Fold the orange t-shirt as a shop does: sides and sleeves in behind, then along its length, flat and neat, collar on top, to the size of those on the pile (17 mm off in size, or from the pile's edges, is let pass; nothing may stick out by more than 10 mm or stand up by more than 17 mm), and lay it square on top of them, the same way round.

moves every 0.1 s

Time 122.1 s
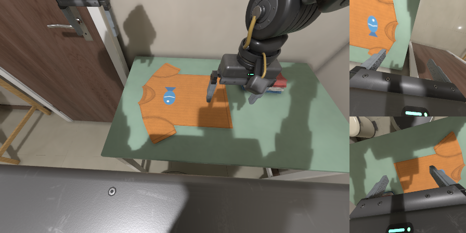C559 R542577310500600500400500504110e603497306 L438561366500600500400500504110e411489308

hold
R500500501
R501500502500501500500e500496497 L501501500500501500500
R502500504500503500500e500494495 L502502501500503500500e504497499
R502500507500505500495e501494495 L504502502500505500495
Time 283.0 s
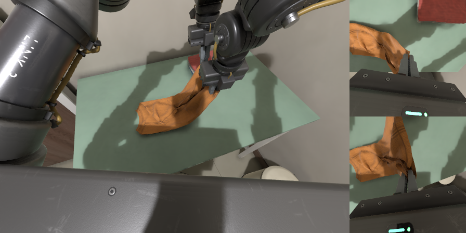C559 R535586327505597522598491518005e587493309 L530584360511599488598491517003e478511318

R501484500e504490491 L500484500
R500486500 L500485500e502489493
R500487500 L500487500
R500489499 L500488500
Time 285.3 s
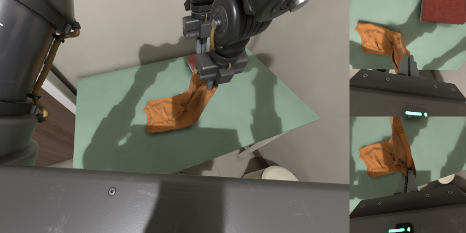C559 R531580325504597522598492519005e584489306 L525579358511599488598492519003e471503317

R489507497500499500500 L488507497
R488508497500498500500 L487508497500498500500
R488509497 L486509496
R487509496500499500500 L485509497
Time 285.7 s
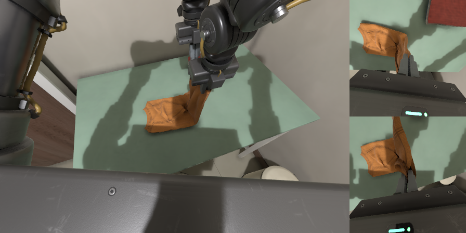C559 R526584324504597522597492521005e579491309 L519582357511599489597492521003e464503320

R486509496 L484509497500499499500
R486510496 L484510496
R485511496 L483512496
R484512497 L484512496
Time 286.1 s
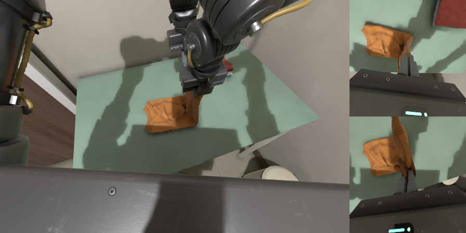C559 R521587323503597522597492522005e572493311 L514586356512599489597491522003e455504323

R484513496 L483512496
R484513496e478505504 L483513497
R483513496 L483514497
R483513496 L482514496
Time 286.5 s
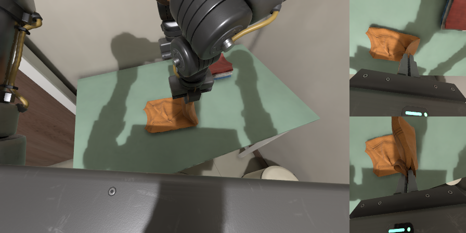C559 R513594321503597522597492522005e563496313 L506592354512599489597491522003e447506325

R483514496 L483514496
R484515497 L483515496
R484515497 L483515496
R484515496 L483516497
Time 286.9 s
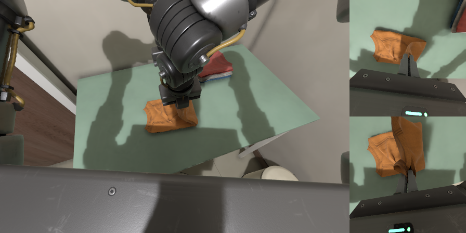C559 R506600320503597522597492522005e555500316 L499599352512599489597491522003e439509327

R484515496 L484516497
R485516496 L484516496
R485516496 L484515496
R485515497 L485515497
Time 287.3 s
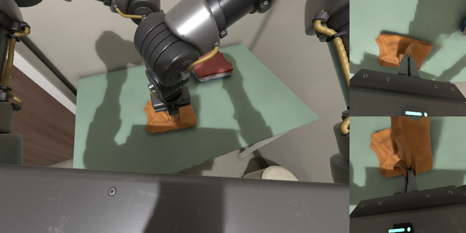C559 R500607318503597522597492522005e547506317 L492605351512599489597491522003e433512328

R486515496 L486516497
R487515497 L486516497
R488515497 L486515497
R488514497 L487514498e492505501
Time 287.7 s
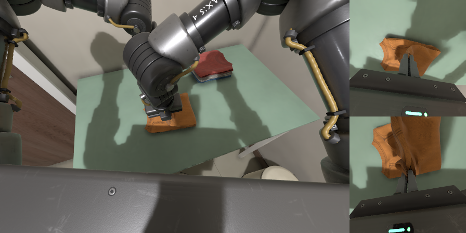C559 R494613317503597522597492522005e539511317 L486612349512599489597491522003e428516329

R489513497 L488514498
R490513497 L489513497
R490512498 L489513497
R490512497 L490512498
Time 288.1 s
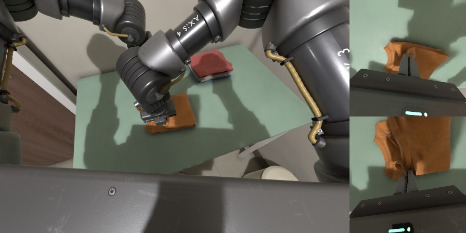C559 R489619316503597522597492522005e534516317 L481618348512599489597491522003e424519330

R491510498 L491511498
R493510498 L492511498
R494509498 L493510498
R494508498 L494509499
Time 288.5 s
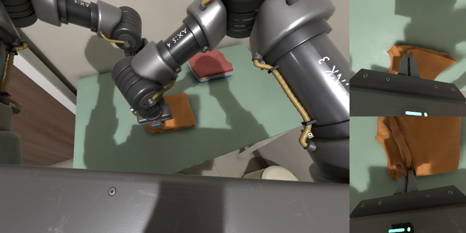C559 R486623315503597522597492522005e530520317 L478623347512599489597491522003e421522330

R494507499 L494507499
R495506499 L495507499
R497505499e499510503 L496505499
R498504499e500512504 L497504500
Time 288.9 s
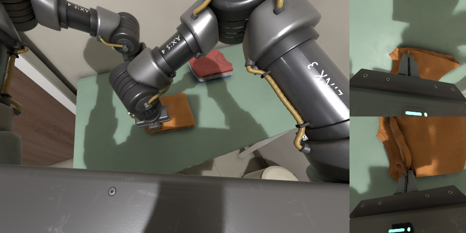C559 R484626315503597522597492522005e528523317 L476625347512599489597491522003e420524331

R498503499e499509502 L498503500
hold
hold
hold
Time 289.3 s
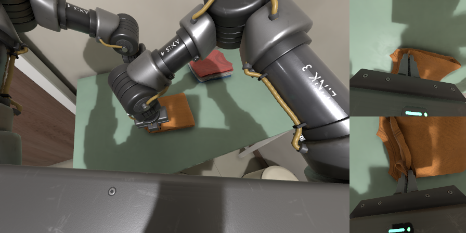C559 R483626314503597522597492522005e528525318 L475626347512599489597491522003e419524330

L500500500
hold
hold
R501500500 L501500500 B500500501
R502500500 L502500501 B500500503
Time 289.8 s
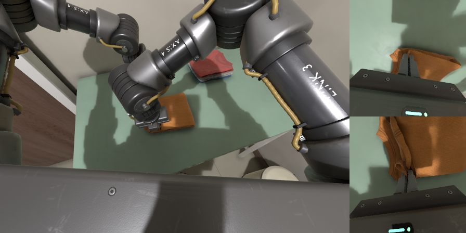C559 R484626315503597522597492522005e528525318 L475626347512599489597491522003e419524331

R503500500 L503500501500501501500 B500500507
R503500500500501499500 L504500501 B500500510
R504500501 L505499501500501500500 B500500513
R505500501500502500500 L507499501500502499500 B500500516
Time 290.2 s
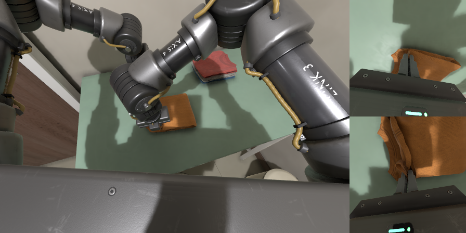C559 R485626315504597522597491521005e529525318 L477626347511599488598491520003e422524332

R507500501500502500500 L510500502500502500500 B500500518
R509500501500503500500 L513500502500503500500 B500500520
R512500501500504500500 L515500502500503500500 B500500521
R512500501500504500500 L517500502500504500500 B500500522
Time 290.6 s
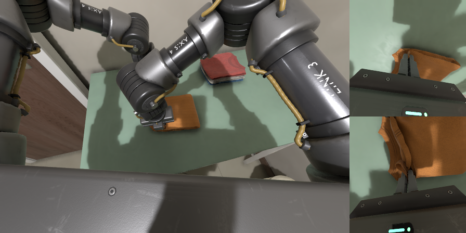C559 R489626315505597522598491517005e531525319 L482626348511599488598491517003e426524332

R513500501500504500500 L518500503500504500500 B499500522
R514500501500504500500 L518500502501504500500 B499500521
R514499501500504500500 L519500502501504500500e520498501 B500500521
R514499501500504499500 L519500502500504500500 B500500520
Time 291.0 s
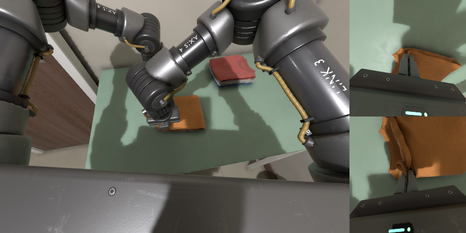C559 R494626316506597522599492511005e536525321 L489626349510599488599492511003e434525333

R513500501499504499500 L518500502500504500500 B500500518
R513501500499504500500 L517500501500504500500 B500500515
R512500500500503500500 L516499501500503499500 B500500513
R511500500500503500500 L514500501500503500500 B499500510
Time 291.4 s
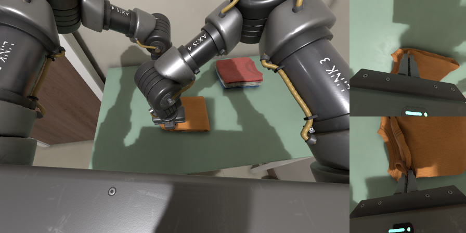C559 R499627316507597521599492505005e540525323 L497627350509599487599491505003e442526333

R509500500 L511500500 B499500507
R507500500500502500500 L509500500501502500500
R506500500500502500500 L508499500
R505500500 L506500500500502500500
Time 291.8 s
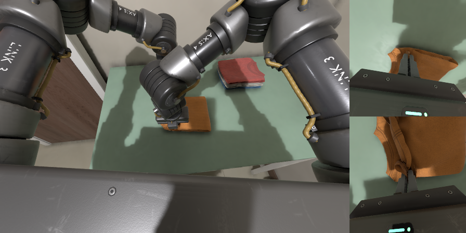C559 R503627317508598521600492502005e542525323 L501626350509599487600491502003e446526333

R504500499500501499500 L505500500
L502500500
R500500500
hold
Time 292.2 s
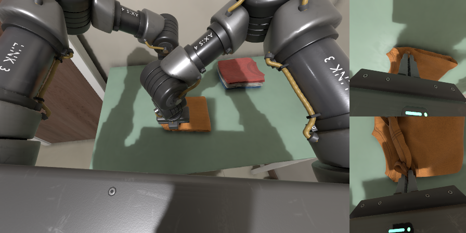C559 R503627317508597521600491501005e542524323 L502627350508599487600492501003e447526333

hold
hold
hold
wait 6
R500500500500500499500 L500500500500500499500
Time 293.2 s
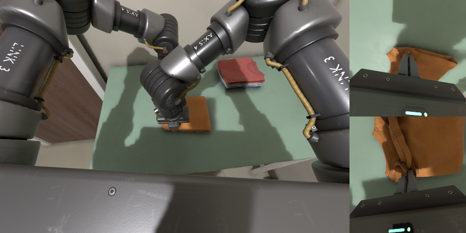C559 R503627317508597521600491501005e542524323 L502627350509599487600492501003e447526333

R499500500500500498500 L500500500500500498500
R499500500499500496500 L499500500501500496500
R498500499499501494500 L498500500501500494500
R497500500498501493500 L497500500501500492500
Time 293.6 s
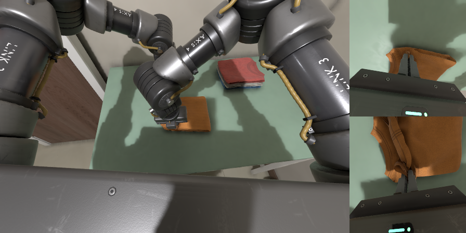C559 R503627316515597520599485501005e539524322 L501627350515598487599485501003e443527333

R497500500498500492500 L497500501501500492500
R498500500498500491500 L498501501501500492500
R498501499499501491500 L498501501501500492500
R498500499499501493500 L498500500501500492500
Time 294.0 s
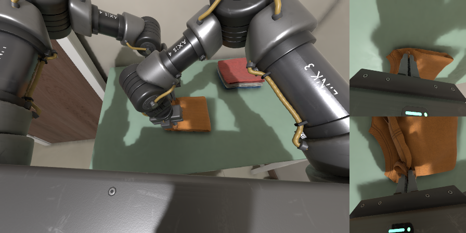C559 R502627316526595517596473500005e531525319 L500627350526596489597474500003e433529334

R497500499499500494500e488508497 L498499500501499493500
R498500500499500495500e493512500 L499500500501500495500
R499501499499501497514e497514502 L499500501500500497514
Re499510502 L500500500
